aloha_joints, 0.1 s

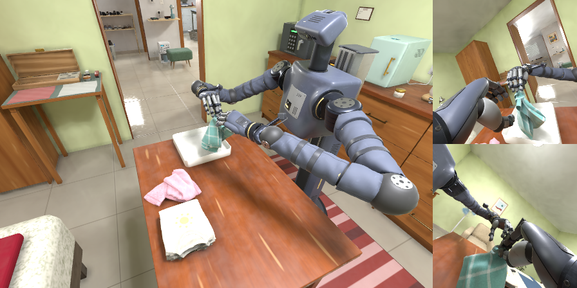R joints 48 32 -35 99 129 -65 -57, 460 -14 242, -14 77 -62, -11 61 78, 0, tips 15 40 124, 22 51 126, 6 49 126, -13 47 122, -28 48 109. L joints 75 74 -75 132 104 -13 0, 440 92 245, 18 -69 -70, -56 52 -65, 40, tips 15 -19 124, 21 -74 125, 4 -74 125, -12 -75 121, -28 -77 109. Torso joints 571. Base. Camera 635 767 679, -17 -78 -60, -98 21 0
[1.308, 1.300, -1.313, 2.309, 1.821, -0.227, 0.000, 0.41, 0.015, -0.019, 0.124, 0.021, -0.074, 0.125, 0.004, -0.074, 0.125, -0.012, -0.075, 0.121, -0.028, -0.077, 0.109, 0.841, 0.567, -0.616, 1.733, 2.248, -1.129, -0.987, 0.00, 0.015, 0.040, 0.124, 0.022, 0.051, 0.126, 0.006, 0.049, 0.126, -0.013, 0.047, 0.122, -0.028, 0.048, 0.109, 0.571, 0.000, 0.000, 0.000]

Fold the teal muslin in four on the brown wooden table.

[1.432, 1.290, -1.400, 2.347, 1.391, -0.293, 0.549, 0.42, 0.015, -0.019, 0.124, 0.021, -0.074, 0.125, 0.004, -0.074, 0.125, -0.012, -0.075, 0.121, -0.028, -0.077, 0.109, 0.841, 0.567, -0.616, 1.733, 2.248, -1.129, -0.987, 0.00, 0.020, 0.074, 0.105, 0.019, 0.029, 0.115, 0.005, 0.037, 0.119, -0.013, 0.046, 0.122, -0.028, 0.048, 0.109, 0.571, 0.000, 0.000, 0.000]
